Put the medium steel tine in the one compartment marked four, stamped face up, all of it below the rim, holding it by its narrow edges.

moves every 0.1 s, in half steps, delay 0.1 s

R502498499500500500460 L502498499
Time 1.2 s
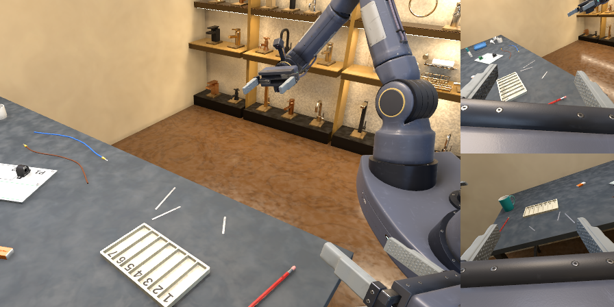C530 R524591492446512417420523555110e591521511 L543583335454509588585533541110e611516308

R496502491504500498460
R482506475510500493460
R464512457518500487460
R449516440525500482460
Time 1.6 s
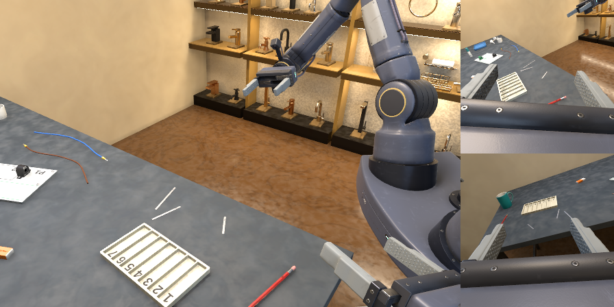C530 R521592489447518417420523556085e591520509 L543583335454509588585533541110e611516308

R443520430527502478460
R440522429529502477460 L503500501
R441524431530502479467
R442524432530502479500
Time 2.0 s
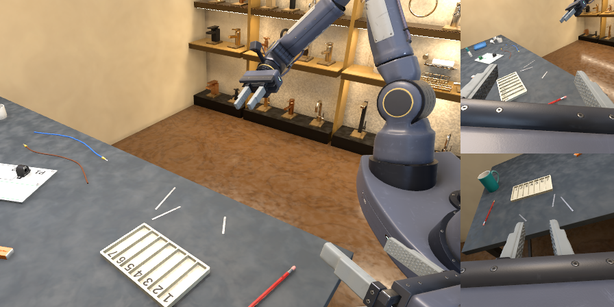C530 R507597473452545425425523562020e588515501 L543583335454509588585533541110e611516308

R442526432530502479500
R440526433532502478500
R443528436530502479500
R442530434530502479500
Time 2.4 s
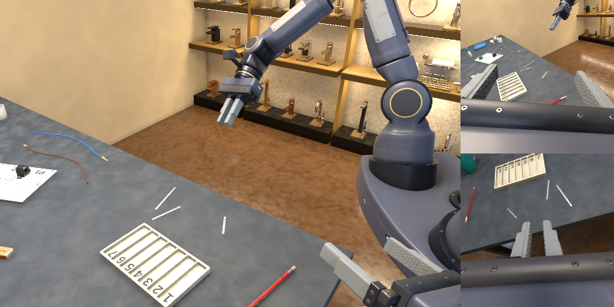C530 R496602460459565436428520566016e582515497 L543583335454509588585533541110e611516308

R445532435530502479500
R446534437530502479500
R447536439530504479500
R447540439530504479500
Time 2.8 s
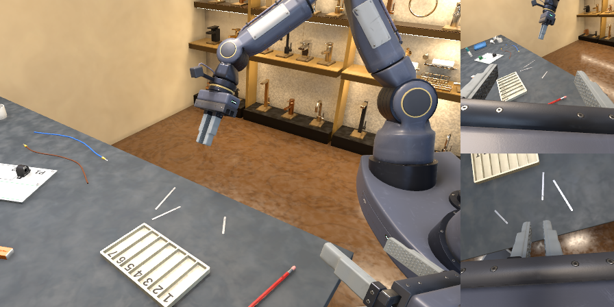C530 R483610446470582452432516571016e567517485 L543583335454509588585533541110e611516308

R448546441530504479500
R452550445531504481500
R456558448531502481500
R460564453531502481500
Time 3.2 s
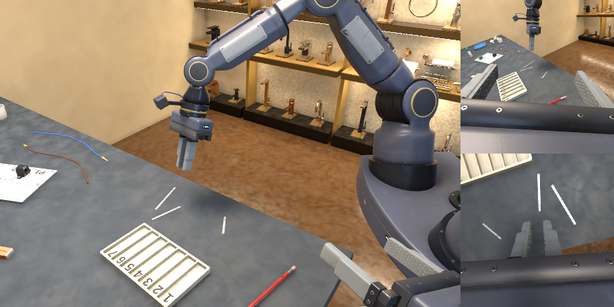C530 R472620433483595473435510576016e551524464 L543583335454509588585533541110e611516308

R468570464529504482500
R476574472527502483500
R487568486522502485500
R496554495517502490500
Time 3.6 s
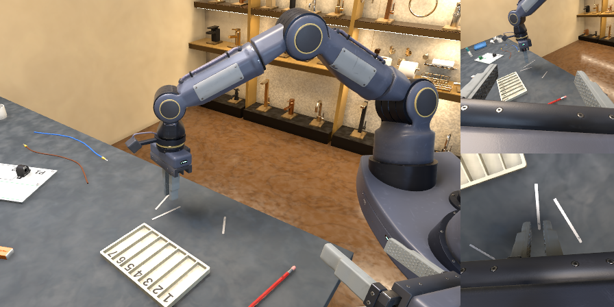C530 R465635426496600493437503578016e539541445 L543583335454509588585533541110e611516308

R499532503511502495500
R501512502505500497500
hold
hold
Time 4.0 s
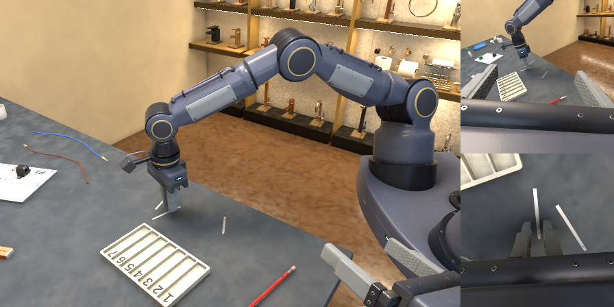C530 R465641425500600501438500578016e535550440 L543583335454509588585533541110e611516308

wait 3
R504498505
hold
R502498504
hold
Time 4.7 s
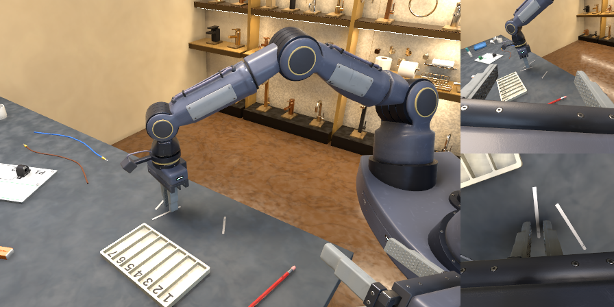C530 R465641426500600500438500578016e535550440 L543583335454509588585533541110e611516308

hold
R501508502
R500516500
R500518500
R500510500
